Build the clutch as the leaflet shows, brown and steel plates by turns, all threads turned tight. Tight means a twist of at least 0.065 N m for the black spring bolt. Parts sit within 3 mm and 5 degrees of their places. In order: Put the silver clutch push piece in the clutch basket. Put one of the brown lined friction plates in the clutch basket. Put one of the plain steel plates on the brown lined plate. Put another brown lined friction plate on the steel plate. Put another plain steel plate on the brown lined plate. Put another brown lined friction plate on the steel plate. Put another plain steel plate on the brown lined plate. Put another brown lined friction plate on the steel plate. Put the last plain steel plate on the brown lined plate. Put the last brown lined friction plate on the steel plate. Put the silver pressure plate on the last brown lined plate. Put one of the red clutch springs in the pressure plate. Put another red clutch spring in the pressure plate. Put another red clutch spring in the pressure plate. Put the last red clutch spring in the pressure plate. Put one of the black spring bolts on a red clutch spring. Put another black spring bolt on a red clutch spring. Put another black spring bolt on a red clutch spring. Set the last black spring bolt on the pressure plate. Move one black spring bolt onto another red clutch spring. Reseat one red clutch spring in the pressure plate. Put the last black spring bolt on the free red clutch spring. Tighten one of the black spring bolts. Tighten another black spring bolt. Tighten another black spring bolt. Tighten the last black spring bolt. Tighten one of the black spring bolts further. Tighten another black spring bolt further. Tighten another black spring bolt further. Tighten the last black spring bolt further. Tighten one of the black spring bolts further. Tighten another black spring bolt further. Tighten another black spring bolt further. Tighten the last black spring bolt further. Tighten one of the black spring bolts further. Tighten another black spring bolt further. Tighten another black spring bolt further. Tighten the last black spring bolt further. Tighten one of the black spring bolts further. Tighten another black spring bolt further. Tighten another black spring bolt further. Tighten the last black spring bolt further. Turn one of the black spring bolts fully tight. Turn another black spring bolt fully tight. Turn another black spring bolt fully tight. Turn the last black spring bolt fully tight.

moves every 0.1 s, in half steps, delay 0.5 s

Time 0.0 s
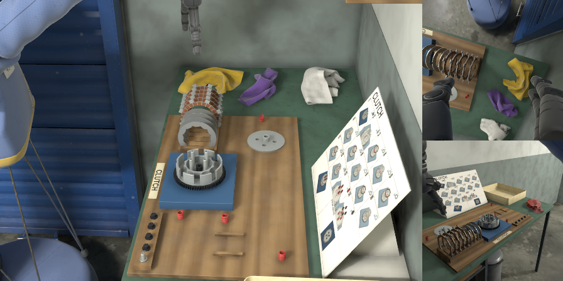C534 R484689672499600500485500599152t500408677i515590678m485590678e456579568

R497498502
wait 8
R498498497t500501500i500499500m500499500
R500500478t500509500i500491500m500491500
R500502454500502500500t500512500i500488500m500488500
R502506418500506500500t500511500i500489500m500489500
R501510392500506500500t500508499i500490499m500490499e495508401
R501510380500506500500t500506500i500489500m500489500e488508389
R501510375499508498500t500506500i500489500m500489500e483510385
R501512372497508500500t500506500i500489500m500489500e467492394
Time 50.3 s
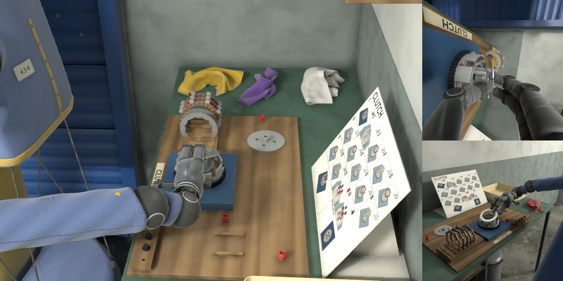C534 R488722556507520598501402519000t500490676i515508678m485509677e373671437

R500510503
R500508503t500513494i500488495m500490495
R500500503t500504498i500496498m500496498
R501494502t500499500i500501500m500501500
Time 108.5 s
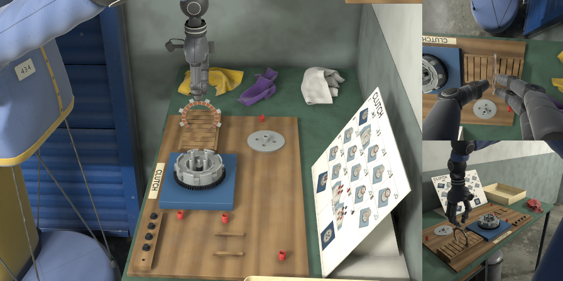C534 R488711627500600500508500600012t500482677i515516678m485516678e452591530

R498528504
R497524500
R497518500t500504500i500496500m500496500
R498510501t500505500i500495500m500495500
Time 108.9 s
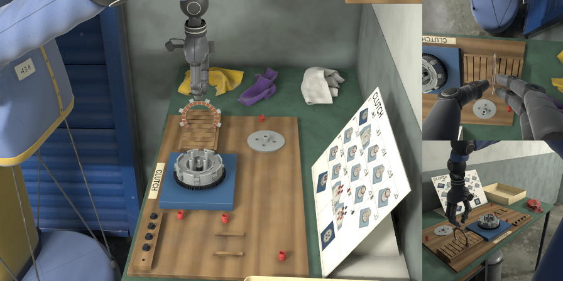C534 R488713627500600500507500600012t500482677i515516678m485516678e454593530

Rt500505500i500495500m500495500
Rt500505500i500495500m500495500
R498498501t500505500i500495500m500495500
Rt500501500i500498500m500498500
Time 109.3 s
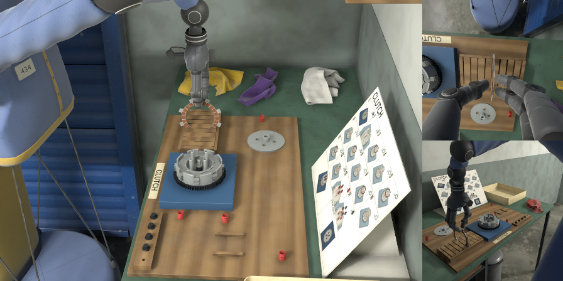C534 R488719628500600500507500600012t500482677i515516678m485516678e456597530

Rt500507496i500495497m500495497
Rt500514493i500490495m500490495
Rt500519490i500486493m500486493
hold
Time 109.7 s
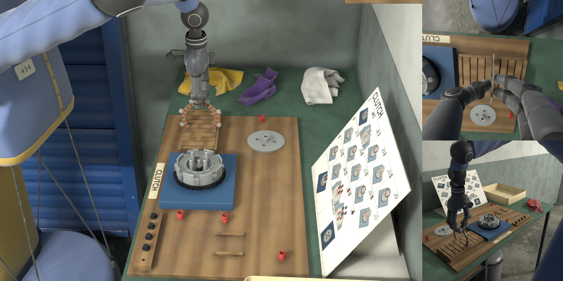C534 R488720628500600500507500600001t500487677i515511678m485511678e456597530

Ri500486494m500486494
hold
R498496501
R500484503e494488502
R500470503
R498458504
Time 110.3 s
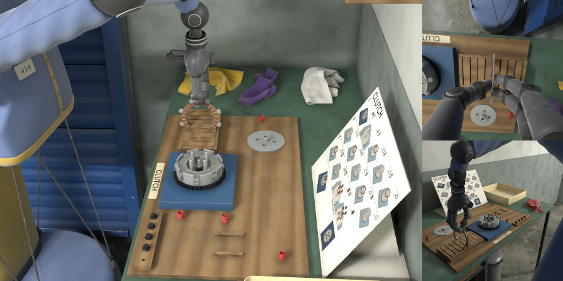C534 R488720627500600500507500600000t500489676i515509678m485509678e456597530

R497450502
R498430501502500499500
R499412498506502498500e462456473
R496408491520506498500e444464430
R493412483534512496500e438498380
